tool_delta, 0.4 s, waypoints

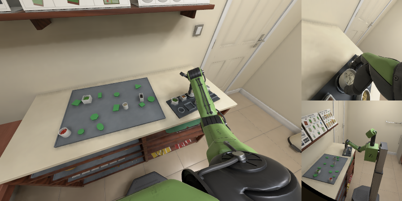R 318 521 566, 0 100 -1, 77 0 64, 49, tips 15 13 124, 24 77 125, 6 77 125, -10 43 56. Base. Head -18 48. Camera 592, 0 74 67, 100 0 0

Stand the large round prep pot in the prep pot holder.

R501500521500500499485t501521497i499489498m500490498r500500500 B500500500 E501500
